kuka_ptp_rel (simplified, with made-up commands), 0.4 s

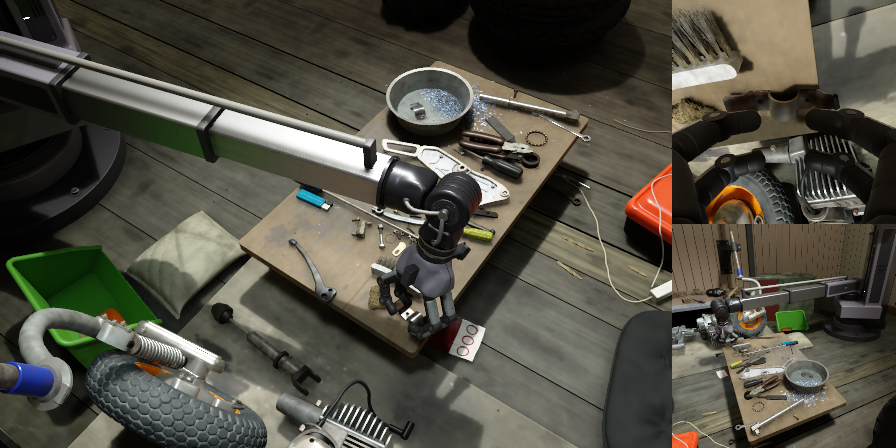R joints -41 277 281 -19 -99 23, 858 597 25, 10 -35 -93, 96 29 0, 31, tips 18 -24 131, 18 23 130, -18 23 131, -18 -23 131. Torso joints 53. Camera 1398 327 1033, -60 18 -78, 39 92 -8

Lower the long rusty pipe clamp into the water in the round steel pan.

GRIP(31.1)
SET_torso({t1 -9.2})
